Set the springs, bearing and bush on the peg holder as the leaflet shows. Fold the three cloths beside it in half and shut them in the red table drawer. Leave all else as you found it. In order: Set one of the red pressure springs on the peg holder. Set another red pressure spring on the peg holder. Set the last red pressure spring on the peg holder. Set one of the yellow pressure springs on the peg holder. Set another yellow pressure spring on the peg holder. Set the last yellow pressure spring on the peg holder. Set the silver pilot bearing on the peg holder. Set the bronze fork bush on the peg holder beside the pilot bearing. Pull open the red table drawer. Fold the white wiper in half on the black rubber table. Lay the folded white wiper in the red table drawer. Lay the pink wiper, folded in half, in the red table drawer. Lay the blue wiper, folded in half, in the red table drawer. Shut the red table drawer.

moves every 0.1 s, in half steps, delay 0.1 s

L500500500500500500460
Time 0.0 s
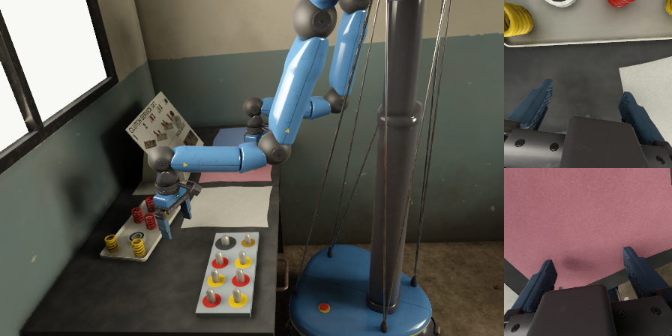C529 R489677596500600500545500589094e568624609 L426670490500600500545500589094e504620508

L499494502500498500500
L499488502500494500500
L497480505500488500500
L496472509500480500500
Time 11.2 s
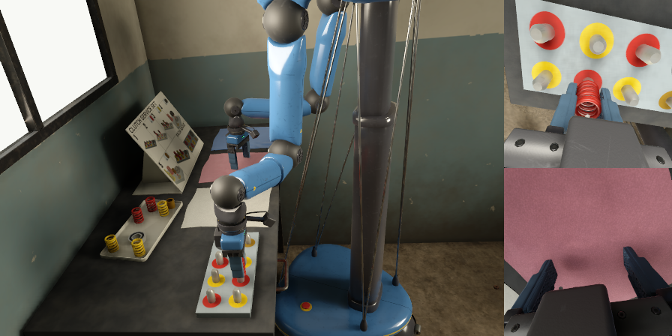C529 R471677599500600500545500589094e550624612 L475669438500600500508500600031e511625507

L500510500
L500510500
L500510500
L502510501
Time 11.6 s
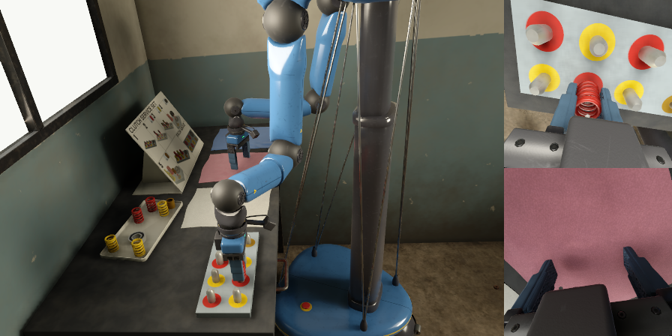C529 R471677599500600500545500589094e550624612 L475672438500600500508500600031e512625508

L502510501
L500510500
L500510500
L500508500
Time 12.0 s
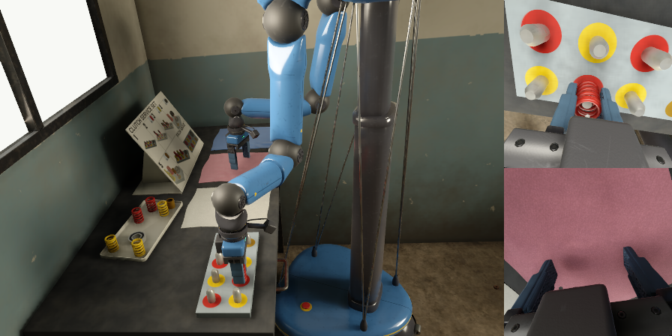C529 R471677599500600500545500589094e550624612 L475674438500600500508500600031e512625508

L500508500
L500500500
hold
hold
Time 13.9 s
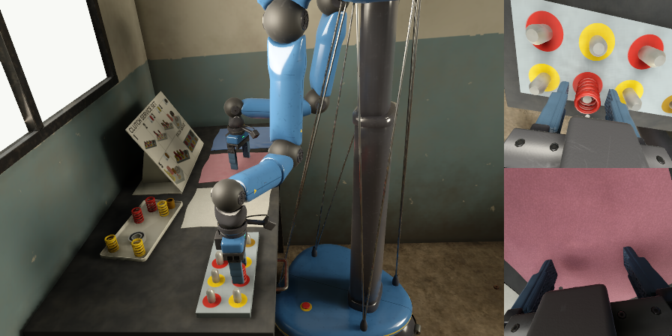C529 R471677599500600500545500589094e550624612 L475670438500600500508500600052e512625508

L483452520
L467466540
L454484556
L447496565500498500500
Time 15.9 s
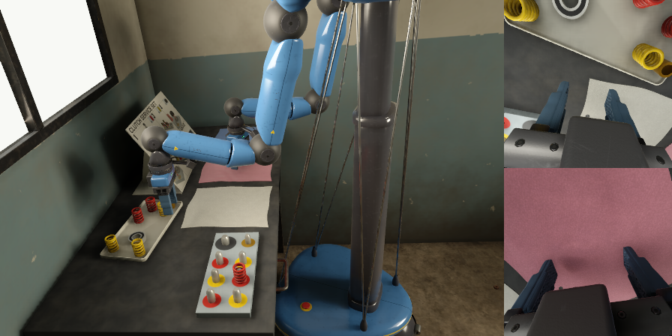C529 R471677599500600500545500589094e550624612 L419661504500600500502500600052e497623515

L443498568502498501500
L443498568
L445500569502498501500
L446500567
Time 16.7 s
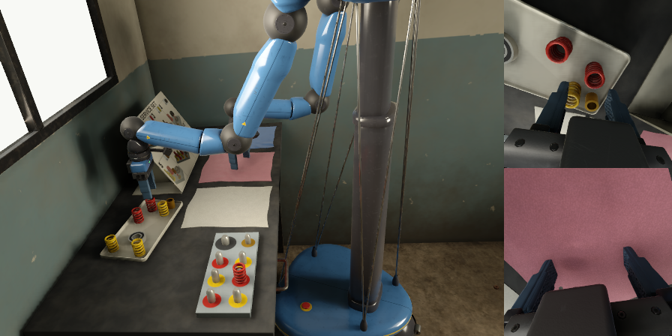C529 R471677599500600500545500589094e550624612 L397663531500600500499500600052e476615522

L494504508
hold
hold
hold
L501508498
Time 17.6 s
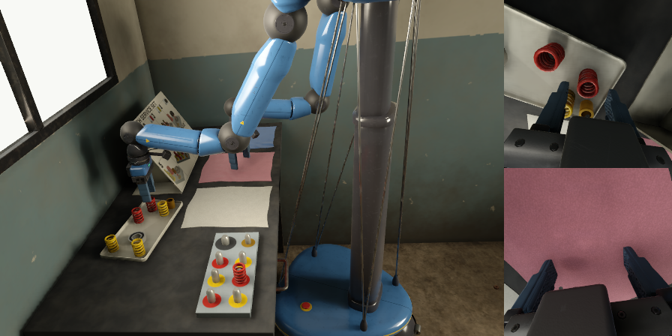C529 R471677599500600500545500589094e550624612 L396668532500600500499500600052e475615523

L500542500
L500530500
L500518500
L500508500
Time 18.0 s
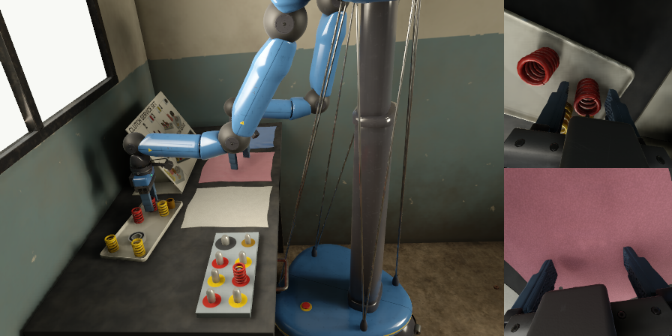C529 R471677599500600500545500589094e550624612 L395677532500600500499500600052e475615523

hold
hold
L500498500500500500494
hold
hold
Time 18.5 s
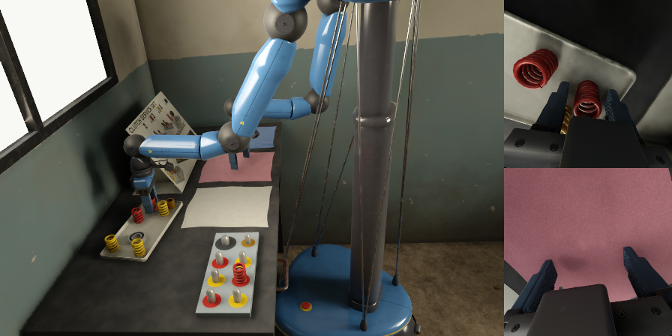C529 R471677599500600500545500589094e550624612 L395678532500600500499500600052e475615523

L500500500500500500494
hold
L500500500500500500494
hold
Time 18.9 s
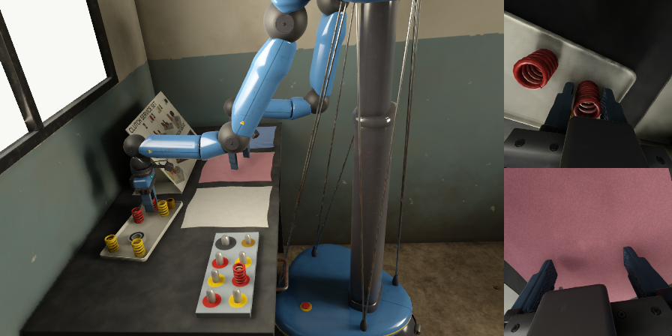C529 R471677599500600500545500589094e550624612 L395678532500600500499500600040e475615523

L500498500499500502494
hold
hold
hold
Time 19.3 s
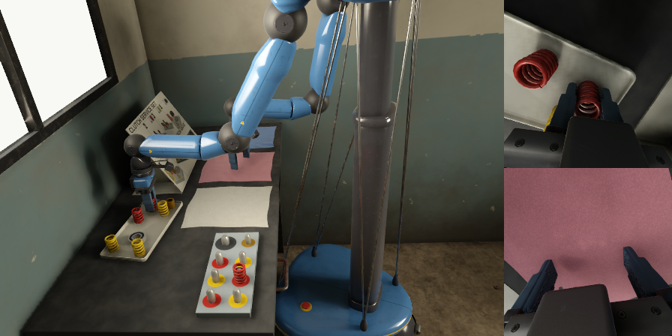C529 R471677599500600500545500589094e550624612 L395678532499600500499500600032e475615523

L503500500500500500494
hold
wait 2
L500486500
L500470500
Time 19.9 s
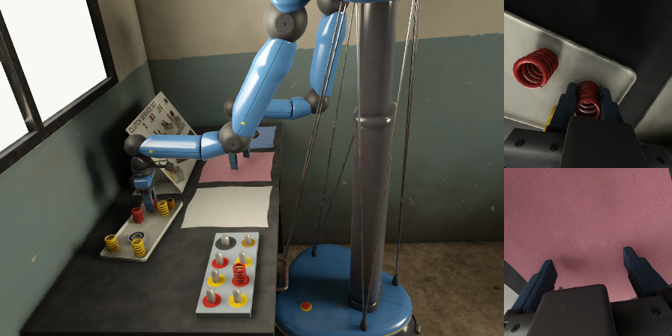C529 R471677599500600500545500589094e550624612 L396678532499600500499500600032e475615523

L500452500501500498500
L501438498
L505432489
L514438476500502500500
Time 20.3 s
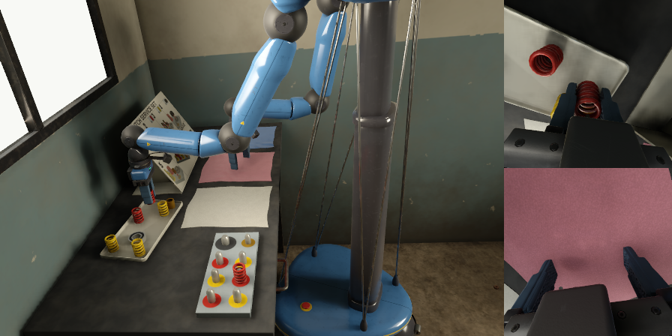C529 R471677599500600500545500589094e550624612 L396668532500600500499500600032e475615523

L529462452
L539486430501502498500
L543498421
L546502417500502500500
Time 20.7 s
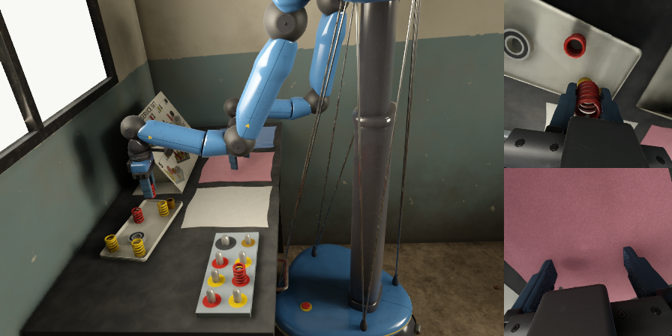C529 R471677599500600500545500589094e550624612 L401659522500600501500499600032e479617519

L547502418
L546500420498502499500
L545500419498502499500
L546500417
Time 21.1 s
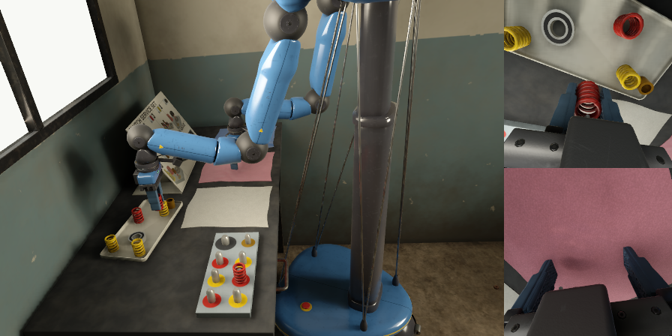C529 R471677599500600500545500589094e550624612 L411660504500600501502499600032e488620514

L547502418500502500500
L545500419
L545500419498502499500
L546500420498502499500
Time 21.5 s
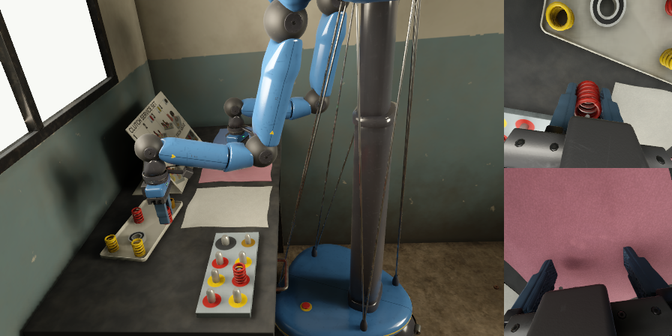C529 R471677599500600500545500589094e550624612 L421660486500600501503499600032e494622510

L546500420498502499500
L545500419498502499500
L545500419500502500500
L546500417499502502500
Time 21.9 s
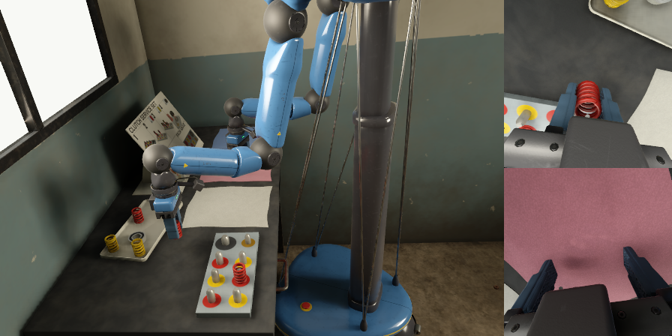C529 R471677599500600500545500589094e550624612 L432660468500600501505499600032e498622507

L546500417497502500500
L546500420498502499500
L546500420
L545500419500502500500
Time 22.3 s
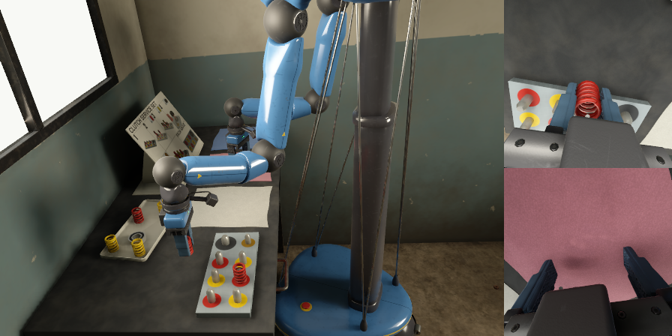C529 R471677599500600500545500589094e550624612 L442660449500600501507499600032e499622501

L545500419
L543500421498502499500
L538502431498502499500
L531506446
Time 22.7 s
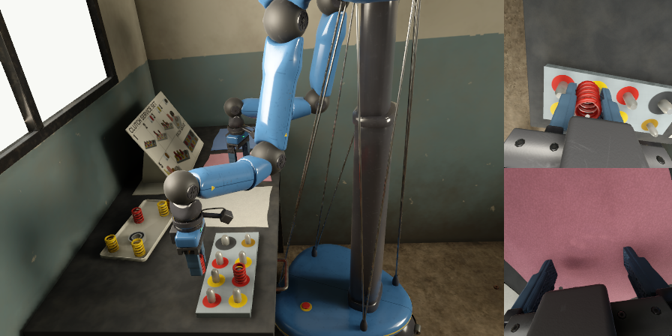C529 R471677599500600500545500589094e550624612 L452661431500600501508499600032e498620493

L521506463
L513504478
hold
L501500498
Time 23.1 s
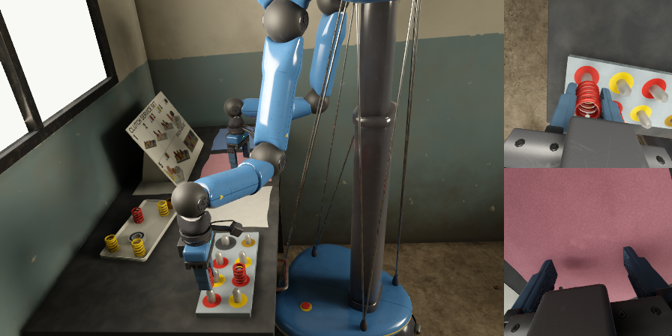C529 R471677599500600500545500589094e550624612 L457662422500600501509499600032e499618488

hold
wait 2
L502500501
L502502501
L503506502499500502500
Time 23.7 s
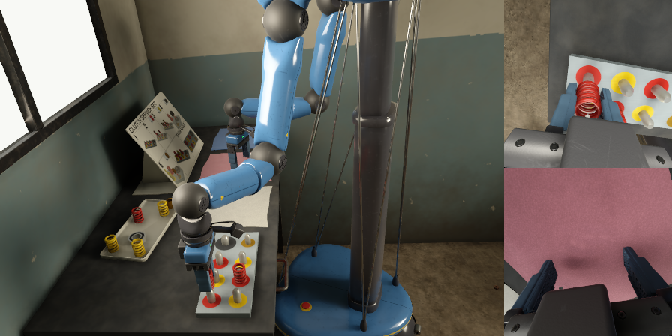C529 R471677599500600500545500589094e550624612 L457663422500600501508499600032e499618488

L503510502
L503510502
L502510501
L500510500
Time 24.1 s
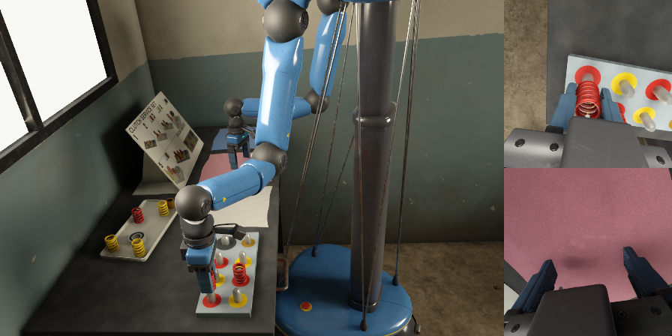C529 R471677599500600500545500589094e550624612 L458665423500600500509500600032e499619490

L500510500
L500510500
L500510500
L500510500
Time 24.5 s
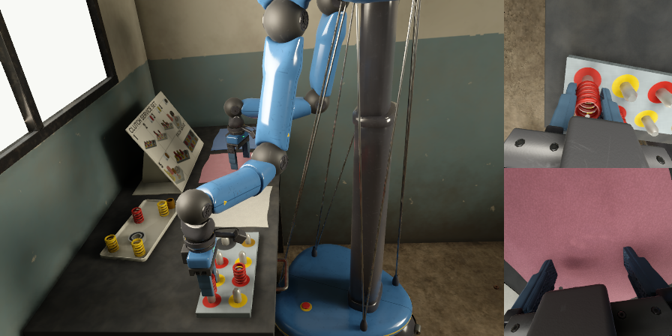C529 R471677599500600500545500589094e550624612 L458667423500600500508500600032e500619490

L502510501
L502510501
L500508500
L500508500
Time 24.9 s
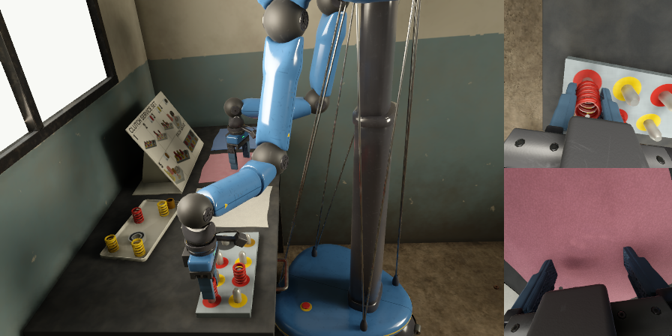C529 R471677599500600500545500589094e550624612 L458670423500600500509500600032e500619490

L500510500
L500510500
L500510500
L500510500
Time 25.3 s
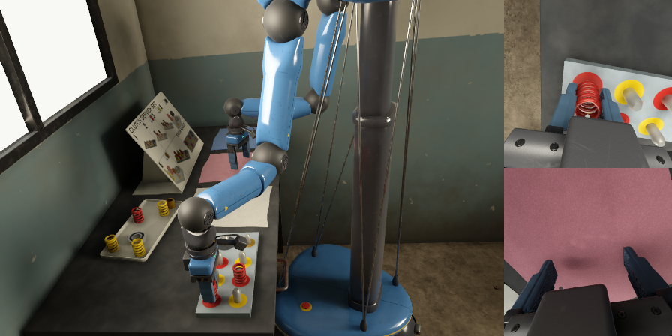C529 R471677599500600500545500589094e550624612 L458672423500600500508500600032e500619490

L500510500
L500508500
L500506500
hold
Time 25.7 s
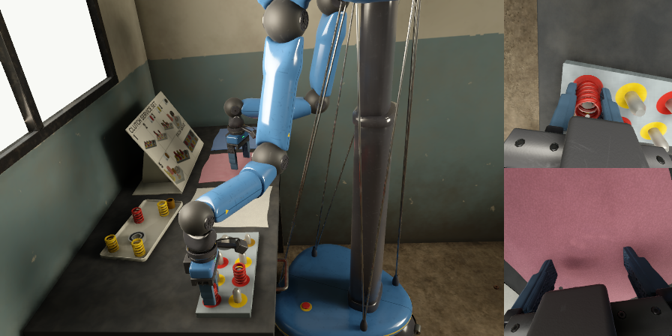C529 R471677599500600500545500589094e550624612 L458674423500600500508500600032e500619490

hold
L500506500500500500500
hold
L500500500
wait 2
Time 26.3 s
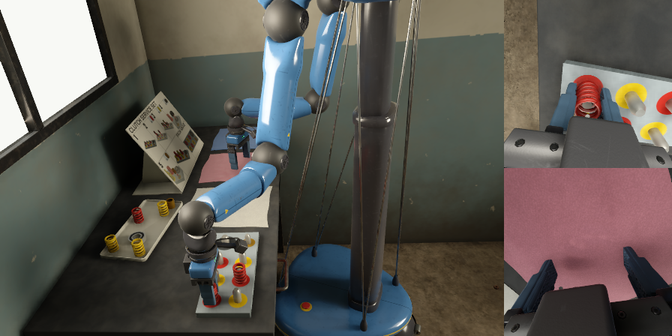C529 R471677599500600500545500589094e550624612 L458674423500600500508500600032e500619490

hold
hold
hold
L500500500500500500520
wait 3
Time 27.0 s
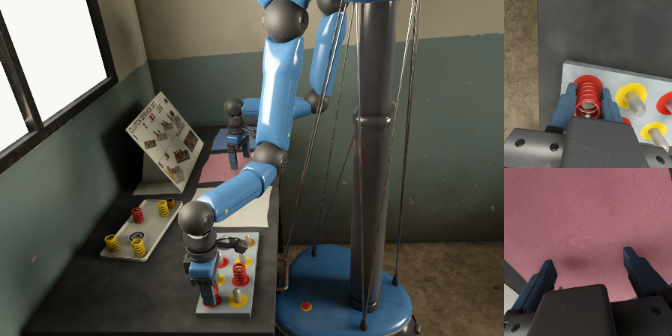C529 R471677599500600500545500589094e550624612 L458674423500600500508500600032e500619490

hold
hold
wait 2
L500488500
L500472500
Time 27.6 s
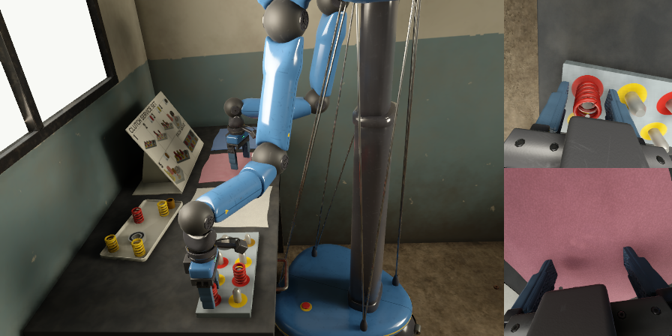C529 R471677599500600500545500589094e550624612 L458674423500600500508500600052e500619490

L502454501
L498442503
L485448521
L469464544
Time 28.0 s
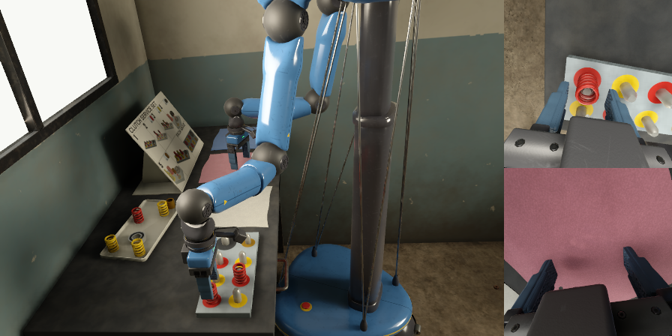C529 R471677599500600500545500589094e550624612 L457665423500600500508500600052e500619490

L456484562
L448496571
L446502574
L444500573
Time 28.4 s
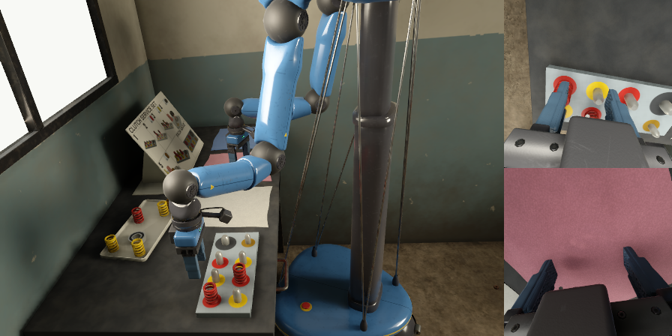C529 R471677599500600500545500589094e550624612 L448660435500600500508500600052e498620495

L447500573
L446500574
L446500574
L446500574
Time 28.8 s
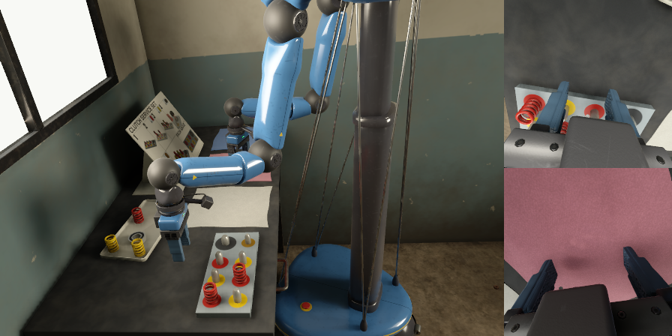C529 R471677599500600500545500589094e550624612 L436661452500600500508500600052e496621501

L446500574
L446500574
L446500574
L447500573
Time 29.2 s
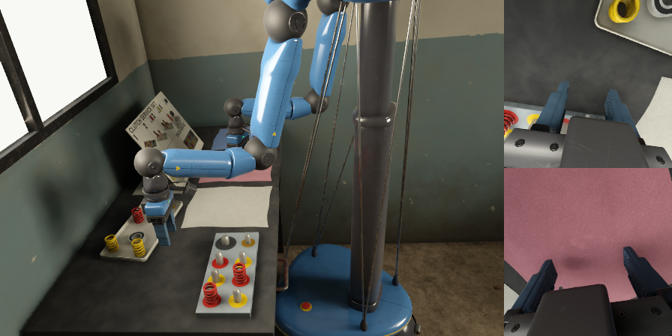C529 R471677599500600500545500589094e550624612 L424661468500600500508500600052e493621505

L447500573
L446500574
L444500573
L446500574
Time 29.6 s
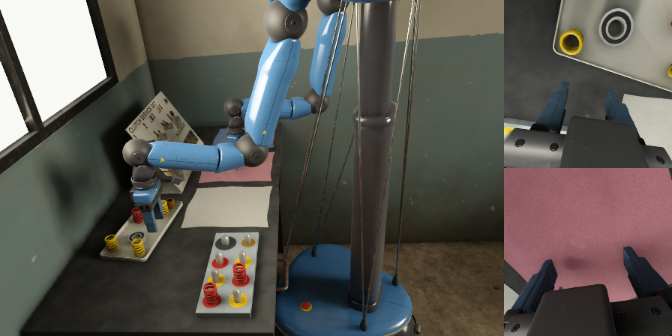C529 R471677599500600500545500589094e550624612 L412661485500600500508500600052e486619509

L446500574
L446500574
L446500574
L448500571
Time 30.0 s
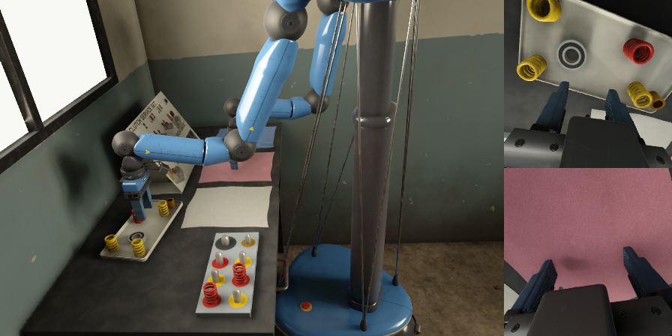C529 R471677599500600500545500589094e550624612 L400661501500600500508500600052e478616513

L456506560
L465512546
L477512533
L486508520
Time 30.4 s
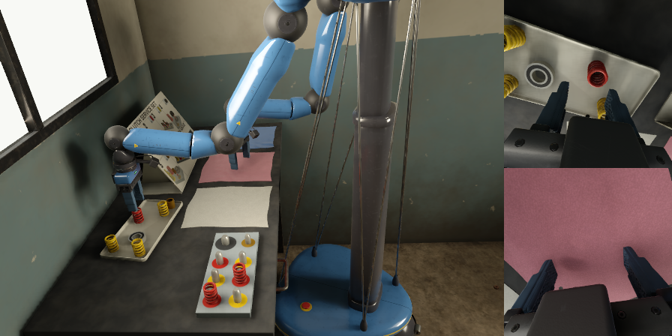C529 R471677599500600500545500589094e550624612 L390663515500600500508500600052e469612517

L494504508
hold
hold
L500500500
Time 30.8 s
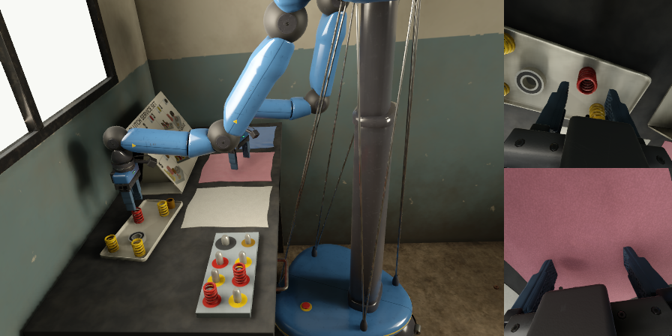C529 R471677599500600500545500589094e550624612 L388664518500600500508500600052e468611518

hold
hold
L501508498
L501518498
L501530498
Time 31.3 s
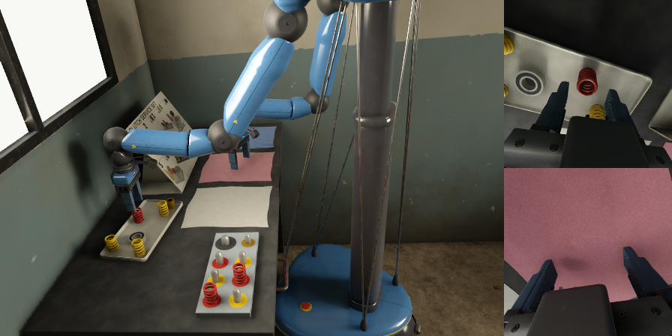C529 R471677599500600500545500589094e550624612 L388666517500600500508500600052e468611518

L500540500
L500542500
L500538500
L500528500
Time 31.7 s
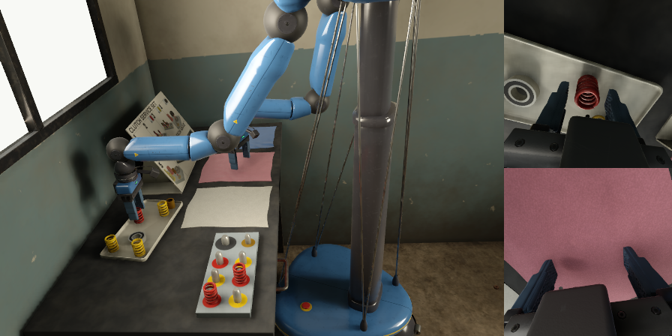C529 R471677599500600500545500589094e550624612 L388674517500600500508500600052e468611518

L500518500
L500508500500500500500
hold
hold
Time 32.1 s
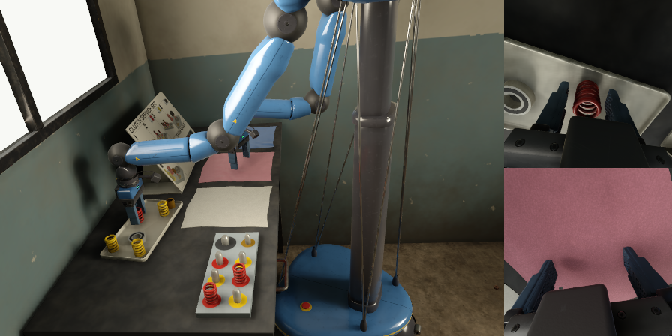C529 R471677599500600500545500589094e550624612 L388678517500600500508500600052e467610518

L500498500500500500494
hold
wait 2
L501500498500500500494
hold
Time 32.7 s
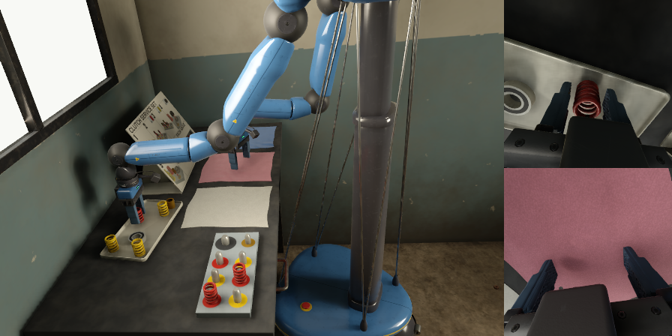C529 R471677599500600500545500589094e550624612 L388678517500600500508500600041e467610518

L502500501500500500494
hold
L500498500500500500494
hold
